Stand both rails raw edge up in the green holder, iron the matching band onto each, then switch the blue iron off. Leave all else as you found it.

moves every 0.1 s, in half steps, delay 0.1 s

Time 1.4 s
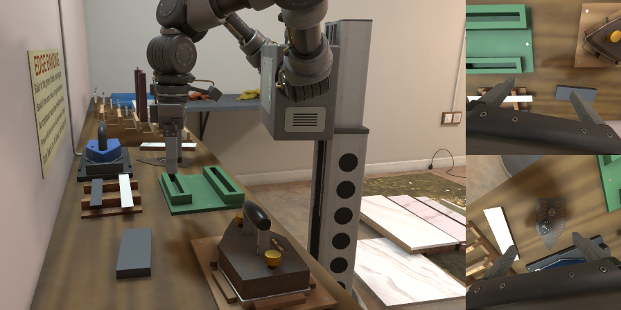C516 R447562565500600500506500400110e474457614 L471561445500600500506500400110e528471429

hold
R500496500 L500496500
R500488500e500488500 L500488500e500488500
R500476500e500476500 L500476500e500476500
R500464500e498464499 L501464502e500464500
R501454502e502456501 L501454502e500456500
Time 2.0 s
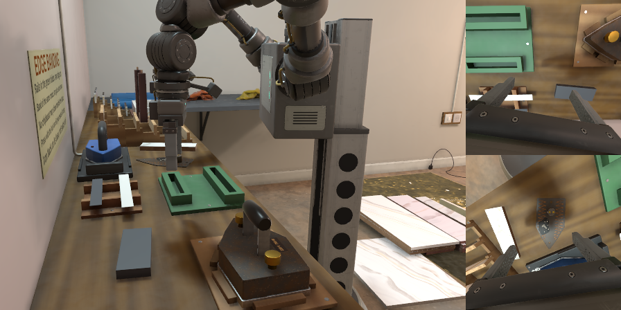C516 R447559565500600500506500400110e474454614 L471558445500600500506500400110e528468429

R502444501e503448503 L500444500e503448503
R500444500e503448503 L500444500e501448502
R500450500e500452500 L500450500e500452500
R499452502e500452500 L500452500e500454500
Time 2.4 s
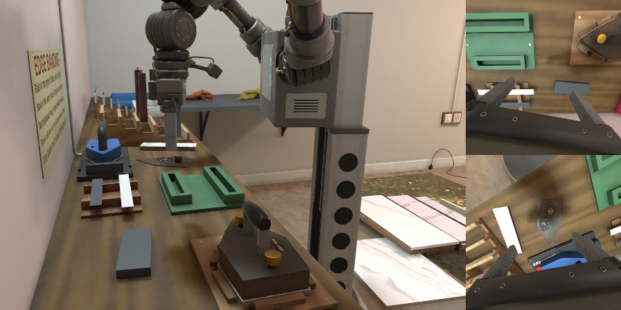C516 R447550565500600500506500400110e475445614 L471550445500600500506500400110e528459429

R500454500e500454500 L500452500e500452500
R500454500e500454500 L500452500e500454500
R500454500e500454500 L502452501e500454500
R499456502e500454500 L500456500e500456500
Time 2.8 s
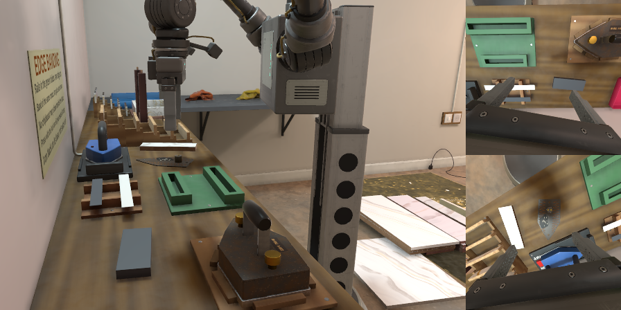C516 R447541565500600500506500400110e475435614 L471540445500600500506500400110e528449429

R500456500e500456500 L500456500e500456500
R500456500e500456500 L500456500e500456500
R500456500e500456500 L500456500e500456500
R500458500e500456500 L502458501e498456499
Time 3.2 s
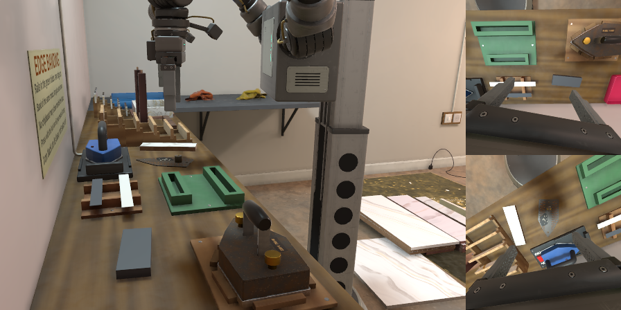C516 R447531565500600500506500400110e475427614 L471530445500600500506500400110e528441429

R502454501e500454500 L499456502e500454500
R502454501e500454500 L499454502e500454500
R499454502e500454500 L500454500e500456500
R499460502e498458499 L500458500e499458498
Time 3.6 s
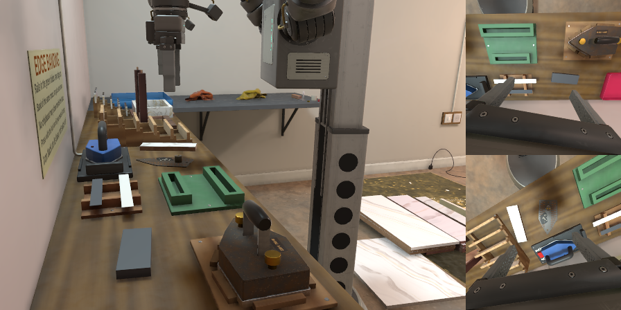C516 R447523565500600500506500400110e475417614 L471522445500600500506500400110e528431429

R500468500e495462496 L500466500e497460497
R500478500e495474496 L500478500e497472497
R500490500
hold
